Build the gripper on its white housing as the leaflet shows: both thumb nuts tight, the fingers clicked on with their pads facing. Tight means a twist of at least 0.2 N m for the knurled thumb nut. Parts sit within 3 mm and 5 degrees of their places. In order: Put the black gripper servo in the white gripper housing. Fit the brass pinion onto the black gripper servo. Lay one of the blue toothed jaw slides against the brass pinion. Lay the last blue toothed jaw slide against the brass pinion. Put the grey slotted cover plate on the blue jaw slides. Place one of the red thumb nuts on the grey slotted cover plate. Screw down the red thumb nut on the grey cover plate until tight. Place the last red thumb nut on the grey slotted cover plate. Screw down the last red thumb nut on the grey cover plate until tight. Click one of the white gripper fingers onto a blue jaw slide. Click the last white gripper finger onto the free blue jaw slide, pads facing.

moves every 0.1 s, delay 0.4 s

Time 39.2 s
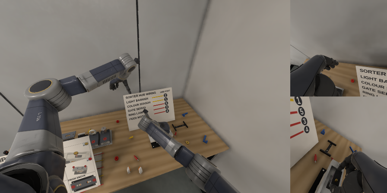C538 R529661362506598517595489528022t515521624i515571625m507545563r490542556l478542551e552614287 L464594394511599511583497444096t515512623i521394624m504394625r487393622l472396602e421553322

L501498497
hold
hold
hold
R503502500500501500500
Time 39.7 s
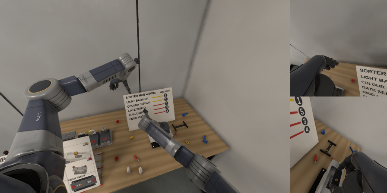C538 R529661362506598517595489529022t515521624i515571625m507545563r490542556l478542551e552614286 L464593393511599511583497444096t515512623i521394624m504394625r487393622l472396602e421552321

R504505501
R502506501
R501507499
R501506499
R500504499
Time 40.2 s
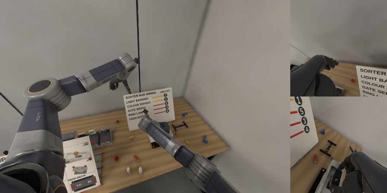C538 R530662362506598517595489528022t515521624i515571625m507545563r490542556l478542551e552613287 L464593393511599511583497444096t515512623i521394624m504394625r487393622l472396602e421552321

R498502500501500501500
R497501501502500503500
R501501499502500507500
R504501498503500510500
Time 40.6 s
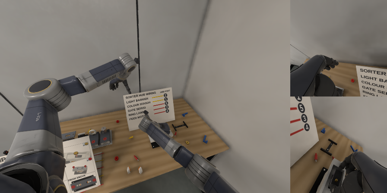C538 R530665363506598517595489528022t515521624i515571625m507545563r490542556l478542551e551614286 L464593393511599511583497444096t515512623i521394624m504394625r487393622l472396602e421552321

R505502496507499510500
R505502495511499508500
R504502494511500506500
R502503494509500504500
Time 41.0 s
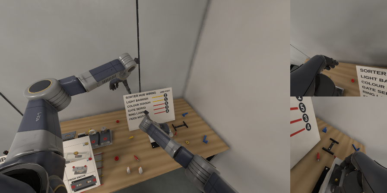C538 R530666363499598519596495527022t514521624i515572625m507545563r490542556l478542551e555616284 L464593393511599511583497444096t515512623i521394624m504394625r487393622l472396602e421552321

R501505496506500502500
R501505497503500501500
R501505498
R501504499501500500500
